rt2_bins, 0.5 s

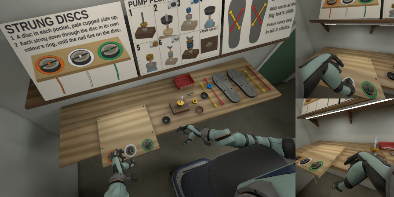R 318 160 63, -5 76 -65, 100 7 0, 39, tips 13 4 105, 12 75 105, 5 37 62. L 292 437 149, 39 -59 -71, -83 -55 0, 25, tips 13 -13 90, 14 -66 92, 5 -36 62. Base. Camera 142 363 802, 53 -12 -84, -30 -95 -4

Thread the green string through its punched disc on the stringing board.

0 128 128 128 128 128 128 132 128 128 128 128 128 128 128 128 128 128 129 129 127 128 129 175 128 128 128 128 128 128 128 128 128 128 128 128
